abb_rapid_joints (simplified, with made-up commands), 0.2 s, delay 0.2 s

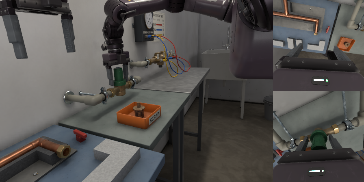R joints 110 1 -114 65 -78 28 172, 561 -4 111, 0 -1 -100, -33 -94 1, 72. L joints -25 144 25 88 -79 47 118, 495 364 270, 0 0 -100, 0 -100 0, 110. Torso joints 658. Base. Camera 164 627 278, 43 -86 -28, -90 -43 -7
T_ROB_R: MoveAbsJ [110.1,1.1,-114.0,64.7,-77.6,27.9,171.6], v10, fine, tool0;
T_ROB_R: g_MoveTo 72.2;
T_ROB_L: MoveAbsJ [-24.9,143.8,25.2,88.4,-78.6,47.4,117.6], v10, fine, tool0;
T_ROB_L: g_MoveTo 110.0;
Set_torso [658.2];
Set_base [0.0,0.0,0.0];

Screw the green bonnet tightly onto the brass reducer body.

T_ROB_R: MoveAbsJ [111.1,0.8,-114.7,64.5,-77.6,29.2,170.0], v40, fine, tool0;
T_ROB_R: g_MoveTo 72.1;
T_ROB_L: MoveAbsJ [-24.9,143.8,25.2,88.4,-78.5,47.3,117.8], v10, fine, tool0;
Set_base [-0.2,-0.2,0.0];
